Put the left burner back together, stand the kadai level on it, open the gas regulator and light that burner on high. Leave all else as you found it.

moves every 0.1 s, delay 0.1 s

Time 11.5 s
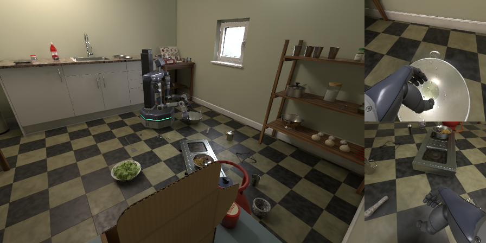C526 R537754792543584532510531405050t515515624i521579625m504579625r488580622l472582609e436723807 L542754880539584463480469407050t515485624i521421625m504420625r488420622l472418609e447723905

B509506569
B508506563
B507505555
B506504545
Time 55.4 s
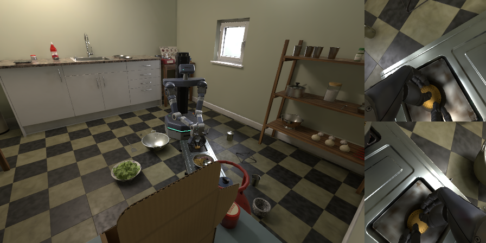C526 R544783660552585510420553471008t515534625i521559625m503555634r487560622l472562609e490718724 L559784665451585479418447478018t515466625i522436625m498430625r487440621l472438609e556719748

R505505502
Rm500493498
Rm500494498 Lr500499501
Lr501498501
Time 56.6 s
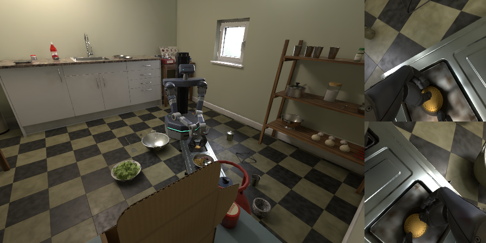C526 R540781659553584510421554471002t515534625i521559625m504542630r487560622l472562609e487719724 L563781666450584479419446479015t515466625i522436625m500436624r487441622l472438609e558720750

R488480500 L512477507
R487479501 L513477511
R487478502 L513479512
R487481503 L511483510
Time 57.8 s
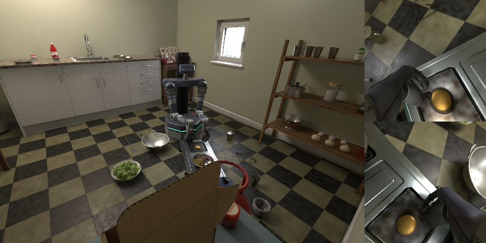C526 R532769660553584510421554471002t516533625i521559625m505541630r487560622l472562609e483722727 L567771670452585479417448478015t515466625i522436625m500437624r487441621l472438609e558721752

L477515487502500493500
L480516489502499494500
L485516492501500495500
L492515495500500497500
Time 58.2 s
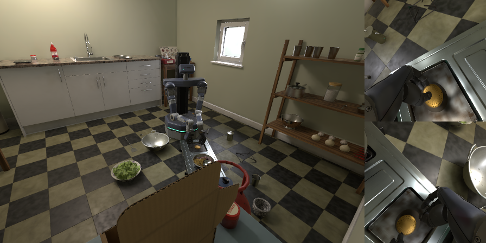C526 R532769660553584510421554471002t516533625i521559625m505541630r487560622l472562609e483722727 L558779665461590482413457476015t515466625i522436625m500437624r487441621l472438609e555717746

L497514498
L499513500
L500510501
L498505500
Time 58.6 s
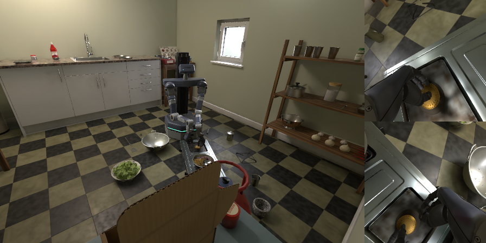C526 R532769660553584510421554471002t516533625i521559625m505541630r487560622l472562609e483722727 L557784664461590481413458476015t515466625i522436625m500438623r487441621l472438609e555717745

L496502501
L494501501
L494501501i500500499
L493501501
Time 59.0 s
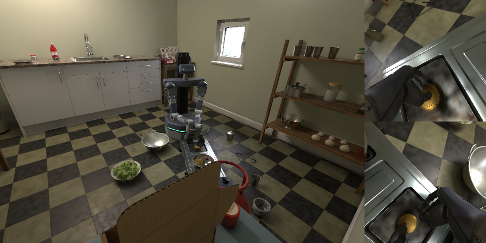C526 R532769660553584510421554471002t516533625i521559625m505541630r487560622l472562609e483722727 L556785664462590481413458476014t515466625i522436625m500439623r487441621l472438609e554716745

L493500501
L493500501i500502499m500501500
L493501501m500501500
L494502501i500504499
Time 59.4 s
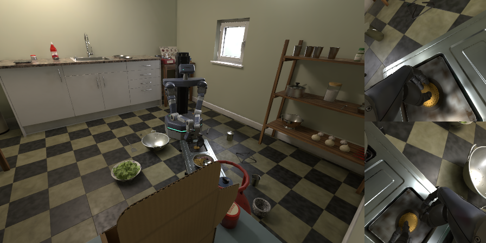C526 R532769660553584510421554471002t516533625i521559625m505541630r487560622l472562609e483722727 L554784664462591481412458476017t515466625i523431625m500438623r487441622l472438609e554716745

hold
hold
L496493501i499506499
L498483502
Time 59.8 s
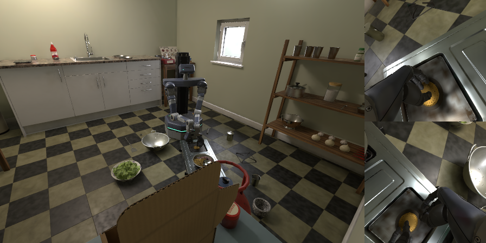C526 R532769660553584510421554471002t516533625i521559625m505541630r487560622l472562609e483722727 L553783664462591481412458476016t515466625i523433625m500438624r487441622l472438609e553716745

L510477505499500503500
L521476509499500506500
L529479512498501507500
L531483513498501507500
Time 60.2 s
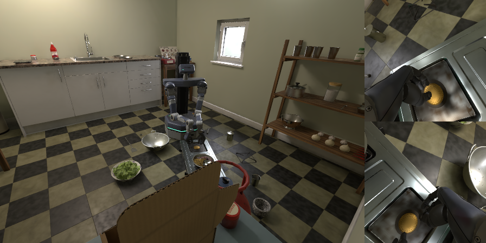C526 R532769660553584510421554471002t516533625i521559625m505541630r487560622l472562609e483722727 L561773668456587480415452477014t515466625i522436624m500438624r487441622l472438609e556720750

L527487512498501506500
L521490509498500504500
L511494506499500502500
L503498502
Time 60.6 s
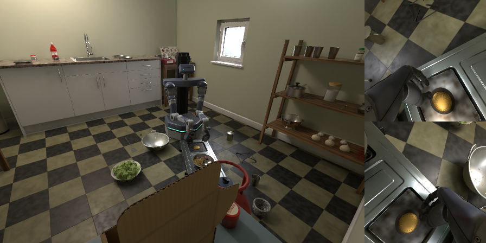C526 R532769660553584510421554471002t516533625i521559625m505541630r487560622l472562609e483722727 L570769672450584478419446479014t515466625i522436624m500438624r487441622l472438609e559722754

hold
hold
R496495501497497501500 L507499503500500498500t500507500i499497501m503497501r500491500l500492500
R492490501494494503500 L515498507500500496500i499496501m503495502
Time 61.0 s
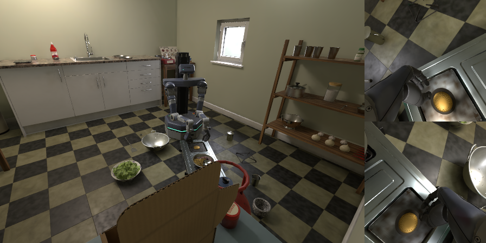C526 R532768660553584510421553469002t516533625i521559625m505541630r487560622l472562609e483722728 L571769672451584478418447479016t515467625i522436624m500438624r487440622l472437609e559722754

R489486501491491505500 L521497510499499495500i499497501r500493500
R487483500490489505500 L525497511499499494500m502497501r500497500
R486482501489488506500 L528497512499500493500t500501500
R486482501489488506500 L529498513499500493500
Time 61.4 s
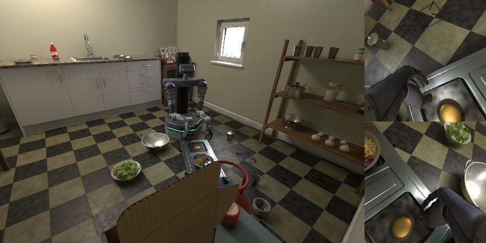C526 R526762660544589505424540449002t516533625i521559625m505541630r487560622l472562609e478725733 L582768677458588477414454479025t515473625i521433625m504433625r487432622l472430609e562724758

R486482501489488506500 L530497513499499492500
R485482501489487506500 L531497514499499492500
R485482501488487506500 L532497514499499492500
R486482501488488506500 L532497514498499492500
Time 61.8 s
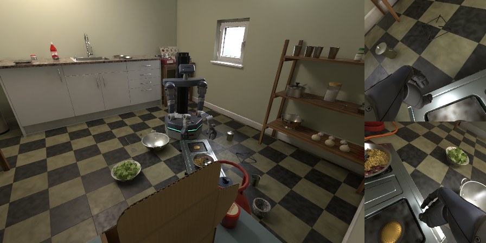C526 R519754660536593497433523429002t516533625i521559625m505541630r487560622l472562609e473727739 L597767683469592475409464478026t515473625i521433625m504433625r487432622l472430609e564726763

R486482501489488506500 L531497514498499492500
R485482501489488506500 L532497514499499492500
R485482502488488506500 L532497514499500492500
R485483502488488506500 L532497514499499492500
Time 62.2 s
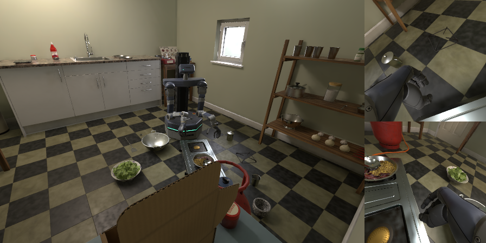C526 R512746660528595486446503416002t516533625i521559625m505541630r487560622l472562609e469729748 L611766689481594473406475479026t515473625i521433625m504433625r487432622l472430609e566728768

R485483501489488506500 L532498514499499492500
R485483501489487506500 L531497514499499492500
R485483502488487506500 L531497514498499492500
R485483502488488505500 L532497514498499492500
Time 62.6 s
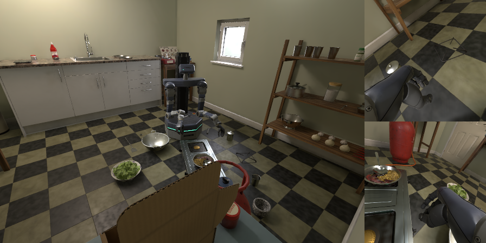C526 R505738660523594474465484408002t516533625i521559625m505541630r487560622l472562609e465730758 L626765695492595471404485478026t515473625i521433625m504433625r487432622l472430609e567728772

R485483501489488505500 L532498514499499492500
R485483501489488506500 L532497514499500492500
R485483502488488506500 L531497514499499492500
R485483502488488506500 L531497514498499491500
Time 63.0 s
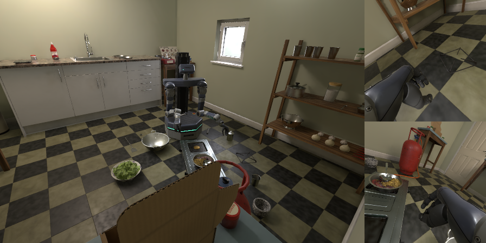C526 R498731660521590462484465408002t516533625i521559625m505541630r487560622l472562609e463729768 L641764701504595469403496477026t515473625i521433625m504433625r487432622l472430609e568729774

R484483501489488506500 L531498514498499491500
R484483501489487506500 L532498514499499492500
R484483501488487506500 L531497514499499492500
R484483502488488506500 L530497513498499492500
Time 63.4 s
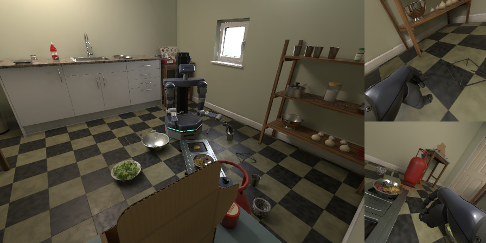C526 R492723660521585451506449414002t516533625i521559625m505541630r487560622l472562609e463727776 L655763707516593467403508476026t515473625i521433625m504433625r487432622l472430609e568729775

R484483502489488506500 L528498512499500493500
R486484501489488505500 L525498511499500494500
R488486501491490504500 L521498510499499494500
R490490501493493504500 L518498508499499495500
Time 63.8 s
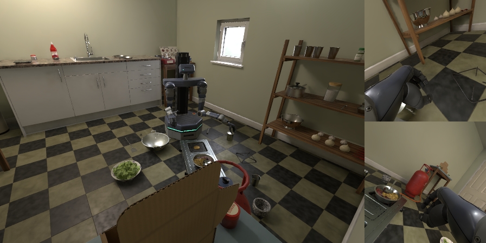C526 R485716661523578442524438426002t516533625i521559625m505541630r487560622l472562609e464727778 L667762711525591466405517475026t515473625i521433625m504433625r487432622l472430609e570729774

R495494501496496502500 L510499505
L503499502
hold
hold
hold
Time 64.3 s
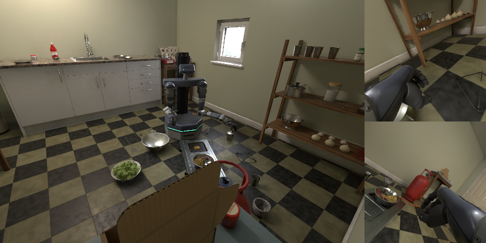C526 R484714661524577440528436429002t516533625i521559625m505541630r487560622l472562609e464727778 L670762712527590466405519475026t515473625i521433625m504433625r487432622l472430609e570729773

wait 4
B498501498
B492503494
B484506487
B476510479
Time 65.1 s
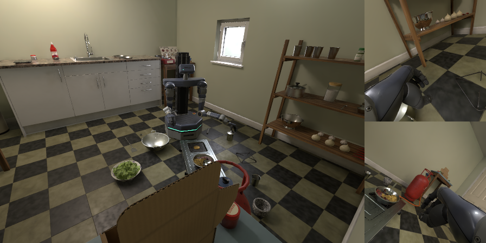C526 R483715663523577440527436428002t516533625i521559625m505541630r487560622l472562609e464727782 L669762713526590466405519476026t515473625i521433625m504433625r487432622l472430609e570729776

B469513472
B462516467
B456519461
B450522456
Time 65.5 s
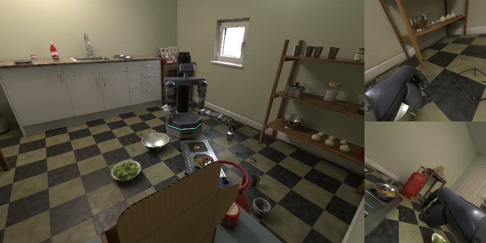C526 R473714683517577438520436426002t516533625i521559625m505541630r487560622l472562609e466727805 L663762715523590463403519485026t515473625i521433625m504433625r487432622l472430609e571729788

B446524452
B442525449
B440526447
B438527446
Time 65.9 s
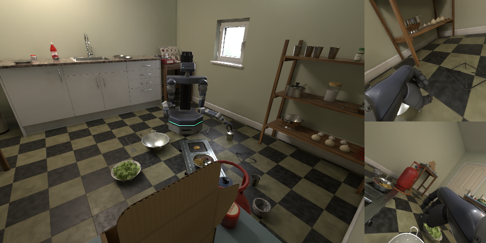C526 R461714716508577436508436424002t516533625i521559625m505541630r487560622l472562609e473727839 L654762719517590460402519500026t515473625i521433625m504433625r487432622l472430609e574729806

B438528445
B438528445
B440527447
B443525449
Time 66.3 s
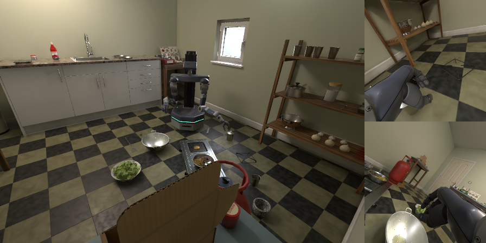C526 R455714756497576436495436424002t516533625i521559625m505541630r487560622l472562609e487727874 L646762726510590458403519516026t515473625i521433625m504433625r487432622l472430609e581729825

B446523452
B450521457
B456519462
B463516467
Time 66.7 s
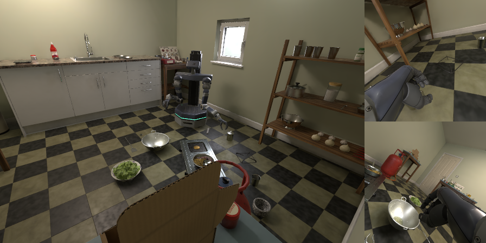C526 R455714789488576437485435425002t516533625i521559625m505541630r487560622l472562609e502727901 L639762733504590457406519530026t515473625i521433625m504433625r487432622l472430609e589729839

B470513473
B477510479
B484506486
B492503494
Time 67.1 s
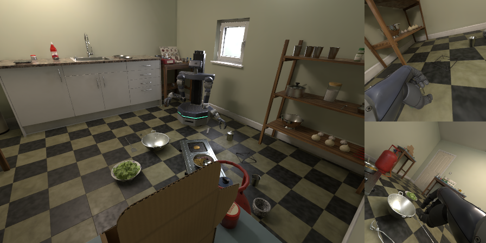C526 R456714807483576438479435427002t516533625i521559625m505541629r487560622l472562609e511727913 L636762736501590456409519537026t515473625i521433625m504433625r487432622l472430609e593729845

B496503497
B494509494
B487518489
B480526485
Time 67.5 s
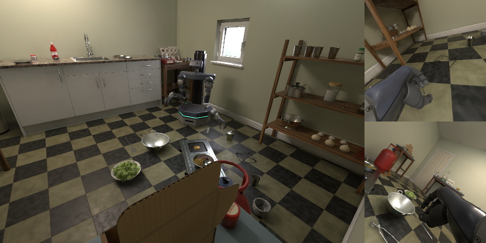C526 R458715810482577438477436427002t516533625i521559625m505541630r487560622l472562609e517727916 L637762736500590457410519539026t515473625i521433625m504433625r487432622l472430609e597729846

B475533480
B471540476
B468545473
B465549470
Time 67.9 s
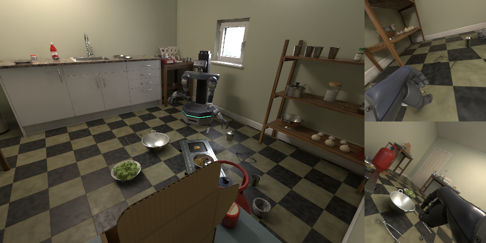C526 R472714822478577440473436428002t516533625i521559625m505541629r487560622l472562609e539727924 L645762736497590457412519545026t515473625i521433625m504433625r487432622l472430609e614729849

B463552468
B461553467
B461553468
B463552469
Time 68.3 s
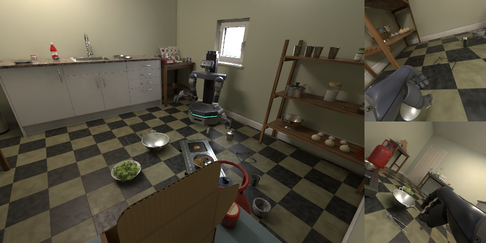C526 R493714838472576442466436432002t516533625i521559625m505541629r487560622l472562609e570727932 L657762735493590457417519553026t515473625i521433625m504433625r487432622l472430609e637729850

B465550470
B467545472
B471539476
B476533480
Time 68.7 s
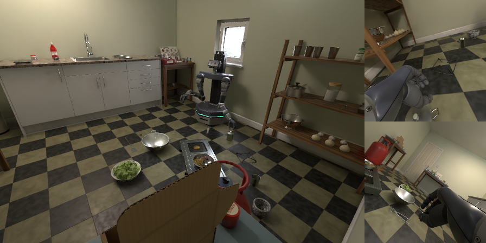C526 R514714850467576445460436435002t516533625i521559625m505541629r487560622l472562609e597727937 L668762733489590458422519560026t515473625i521433625m504433625r487432622l472430609e657729849

B481527484
B486519488
B492510493
hold
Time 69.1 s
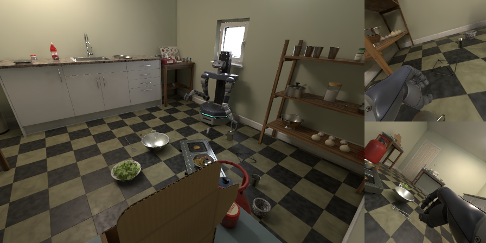C526 R525714855464576446457436437002t516533625i521559625m505541629r487560622l472562609e610727938 L673762731487590459425518564026t515473625i521433625m504433625r487432622l472430609e666729848

hold
hold
hold
hold
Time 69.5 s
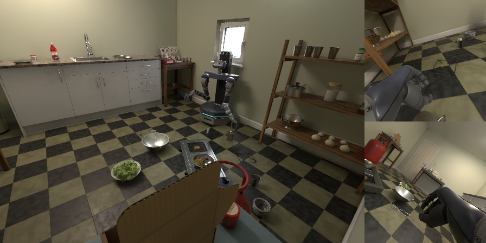C526 R525714855464577447457436437002t516533625i521559625m505541629r487560622l472562609e609727938 L673762731487590459425519564026t515473625i521433625m504433625r487432622l472430609e666729848

B501505499
B504514498
B508525497
B511535496
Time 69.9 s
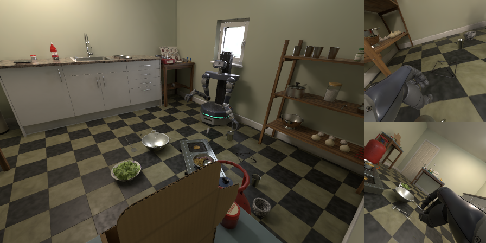C526 R528714851464576447456436437002t516533625i521559625m505541629r487560622l472562609e613727933 L675762726487590458426519564026t515473625i521433625m504433625r487432622l472430609e669729843

B514543494
B516550493
B517556493
B518560492
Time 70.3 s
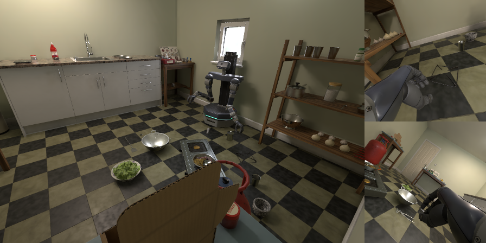C526 R539715834463577447455436438002t516533625i521559625m505541629r487560622l472562609e626727915 L684762707486590459427519566026t515473625i521433625m504433625r487432622l472430609e680729823

B519562492
B520562492
B519560492
B518556493
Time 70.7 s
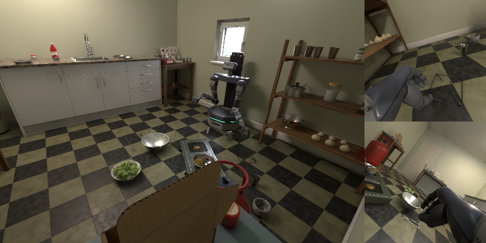C526 R553714813461577448454436439002t516533625i521559625m505541629r487560622l472562609e642727891 L695762682485590459429519568026t515473625i521433625m504433625r487432622l472430609e694729799

B516551494
B513544494
B511536495
B508526496
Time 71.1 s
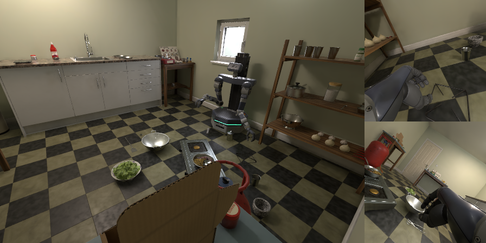C526 R563714797460577449453436440002t516533625i521559625m505541629r487560622l472562609e653727874 L702762663484590460430518569026t515473625i521433625m504433625r487432622l472430609e703729780

B505516498
hold
hold
hold
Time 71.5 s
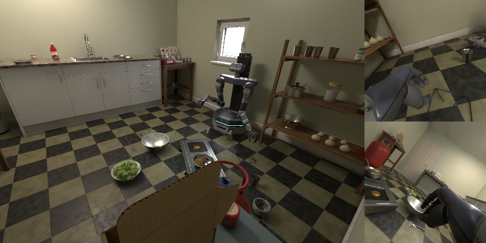C526 R565714794460577449452436440002t516533625i521559625m505541629r487560622l472562609e655727870 L703762660484590460430519569026t515473625i521433625m504433625r487432622l472430609e705729777

hold
hold
hold
L499511501500499500500
L499524502500498500500
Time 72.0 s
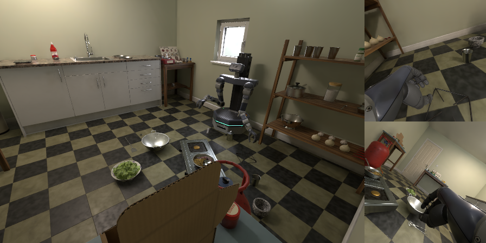C526 R565714794460577449452436440002t516533625i521559625m505541629r487560622l472562609e655727870 L703763660484590459430519569026t515473625i521433625m504433625r487432622l472430609e705729777

L498535503499498500500
L498541503499497500500
L498545503500496500500
L497544503500497500500
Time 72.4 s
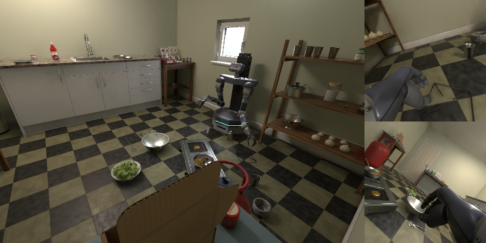C526 R565714794460577449452436440002t516533625i521559625m505541629r487560622l472562609e655727870 L703779661486590459427519566026t515473625i521433625m504433625r487432622l472430609e705729776

L497540503499497500500
L498536503
L499530501
L500525501500499501500
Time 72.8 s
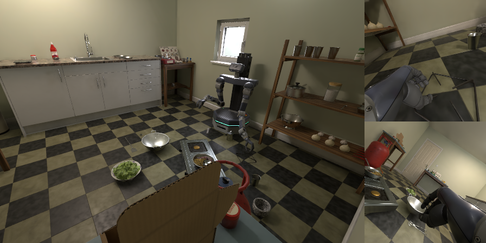C526 R565714794460577449452436440002t516533625i521559625m505541629r487560622l472562609e655727870 L702797662488590458425519563026t515473625i521433625m504433625r487432622l472430609e702727771

L499519500
L500515500
L500512500
L501510501
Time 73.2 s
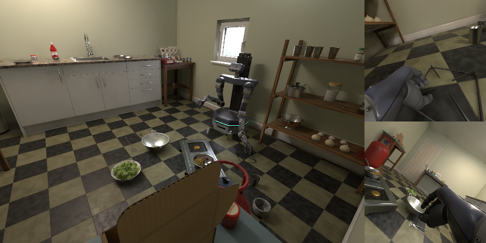C526 R565714794460577449452436440002t516533625i521559625m505541629r487560622l472562609e655727870 L702806662487590458424519563026t515473625i521433625m504433625r487432622l472430609e702726766

L500505500
hold
hold
hold
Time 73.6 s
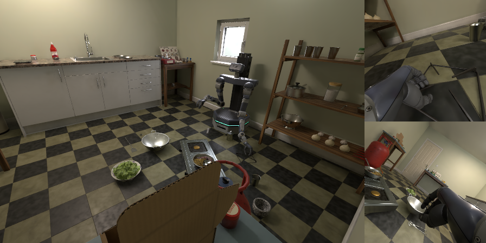C526 R565714794460577449452436440002t516533625i521559625m505541629r487560622l472562609e655727870 L702808662487590458424519563026t515473625i521433625m504433625r487432622l472430609e702726765

Lt500494500i500504500m500505500r500505500l500505500
hold
Li500505500m500505500r500505500l500505500
Lt500495500i500505500m500506500r500505500l501505500
Lt500495500i500505500m500505500r500505500l501505500
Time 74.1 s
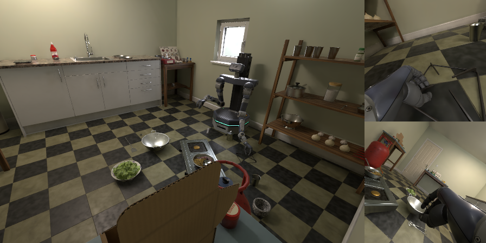C526 R565714794460577449452436440002t516533625i521559625m505541629r487560622l472562609e655727870 L702808662487590458424519563014t515467625i521438625m504439626r487438622l472436609e702726765

Lt500495500i500505500m500506500r500505500l500505500
Lt500495500i500505500m500506500r500505500l500505500
Lt499495500i500505500m500506500r500505500l500505500
Lt499495500i500500499m500506500r500505500l500505500
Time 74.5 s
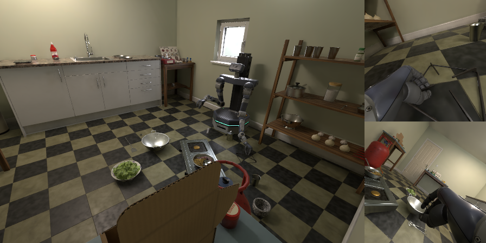C526 R565714794460577449452436440002t516533625i521559625m505541629r487560622l472562609e655727870 L702808662487590458424519563002t515461625i521443626m504446626r487444622l472442609e702726765

L500500500t500495498i500504499m500501499r500506500l500506500
Lt503477489i499513494m500505496
Lt506462476i498523489m501509493
Lt508456469i498527485m501512493l501503499
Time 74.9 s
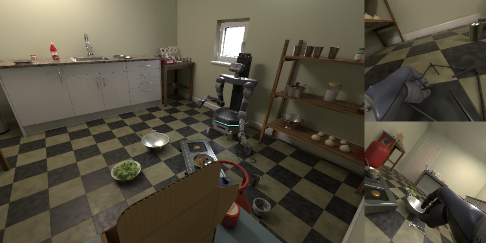C526 R565714794460577449452436440002t516533625i521559625m505541629r487560622l472562609e655727870 L702808662487590458424519563000t516452621i521446624m504450623r487449622l472448609e702726765

Lt507464473i498524487l501503499
Ll500502499
L500495500t507467475i497525487r501501500l499501500
L500490500
